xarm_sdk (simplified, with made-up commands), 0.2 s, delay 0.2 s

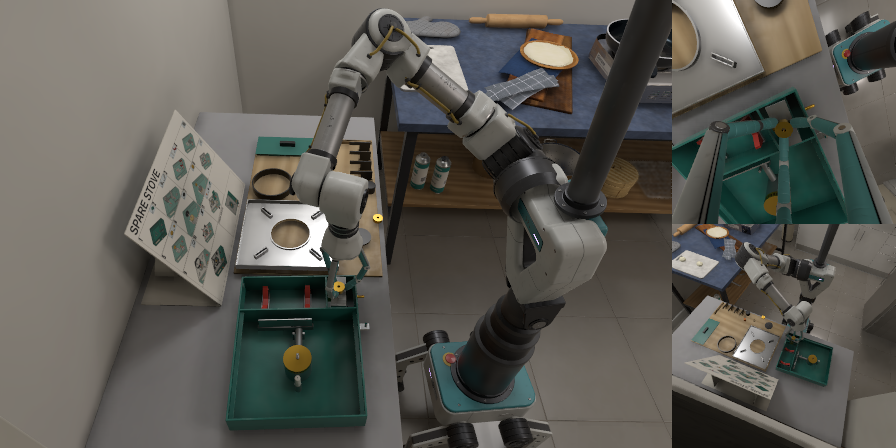R 470 -31 85, 0 0 -100, -52 85 0, 22, tips 0 -17 199, 14 9 199, -15 9 199. Base. Camera 563 550 963, -9 -66 -75, -100 9 4
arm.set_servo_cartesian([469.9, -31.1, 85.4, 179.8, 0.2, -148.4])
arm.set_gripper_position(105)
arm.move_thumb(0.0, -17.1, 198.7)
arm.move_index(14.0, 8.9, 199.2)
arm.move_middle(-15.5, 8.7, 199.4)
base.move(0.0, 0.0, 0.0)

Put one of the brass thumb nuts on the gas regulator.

arm.set_servo_cartesian([469.3, -31.0, 85.3, 179.9, 0.2, -182.3])
arm.set_gripper_position(112)
arm.move_thumb(0.0, -18.5, 198.6)
arm.move_index(15.1, 9.3, 199.3)
arm.move_middle(-16.3, 9.8, 199.6)
base.move(0.0, -0.2, 0.0)
